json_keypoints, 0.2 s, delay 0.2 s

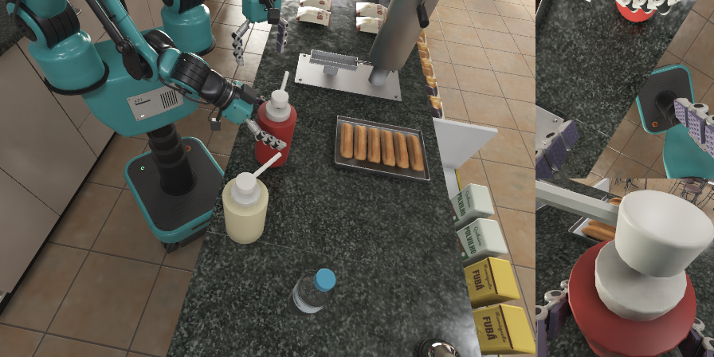R 529 187 129, 44 66 -61, 83 -56 0, 92. L 336 254 198, 5 0 -100, -5 -100 0, 116. Camera 901 -160 669, -41 36 -84, 57 82 8
{"right": {"points": [476.4, 108.1, 202.6, 482.8, 218.1, 129.1, 575.8, 155.7, 129.1]}, "left": {"points": [329.1, 253.9, 318.1, 332.4, 186.0, 198.1, 338.7, 321.8, 198.5]}}

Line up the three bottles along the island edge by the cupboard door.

{"right": {"points": [475.3, 106.9, 208.9, 486.9, 213.7, 135.6, 569.8, 157.9, 135.6]}, "left": {"points": [328.8, 253.7, 318.2, 332.1, 185.9, 198.1, 338.5, 321.7, 198.6]}}
